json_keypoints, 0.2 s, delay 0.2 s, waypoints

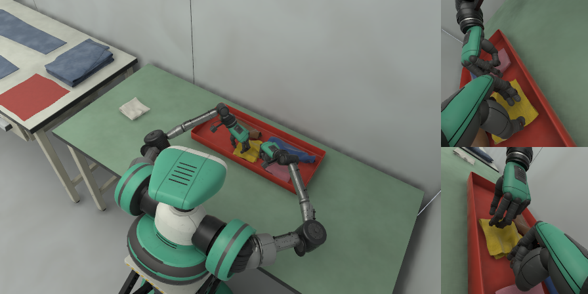R 632 -23 46, 12 31 -94, 50 80 33, 0, tips 21 44 80, 18 45 124, 6 44 74, -10 40 66, -22 39 60. L 616 92 44, 7 0 -100, 0 100 0, 28, tips 15 -25 124, 24 -68 126, 6 -68 125, -10 -40 66, -21 -39 59. Base. Camera -324 -413 1274, 55 36 -76, 57 -82 3
{"right": {"points": [617.9, -60.3, 159.3, 627.0, -30.7, 42.9, 636.9, -14.7, 49.5], "thumb": [21.0, 44.0, 80.2], "index": [17.7, 45.4, 123.6], "middle": [6.2, 43.7, 74.1], "ring": [-9.7, 40.3, 65.8], "little": [-22.4, 38.6, 60.0]}, "left": {"points": [607.7, 92.1, 163.7, 615.7, 115.7, 43.9, 615.6, 68.0, 44.0], "thumb": [15.1, -25.4, 123.8], "index": [23.7, -68.3, 125.6], "middle": [6.5, -67.9, 124.9], "ring": [-9.8, -40.4, 65.9], "little": [-21.3, -39.4, 59.2]}, "base": [0.0, 0.0, 0.000]}

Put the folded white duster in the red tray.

{"right": {"points": [608.4, -74.1, 213.3, 617.0, -45.3, 96.7, 627.0, -29.2, 103.1], "thumb": [21.1, 44.5, 79.9], "index": [17.4, 47.4, 124.0], "middle": [6.0, 43.1, 75.0], "ring": [-9.7, 40.0, 66.3], "little": [-22.1, 38.3, 60.1]}, "left": {"points": [607.9, 101.3, 199.7, 615.8, 125.0, 79.9, 615.8, 77.1, 80.0], "thumb": [15.3, -25.2, 123.8], "middle": [6.5, -68.1, 124.9], "ring": [-9.8, -39.8, 65.6], "little": [-20.7, -39.5, 58.0]}, "base": [0.2, -0.2, 0.000]}
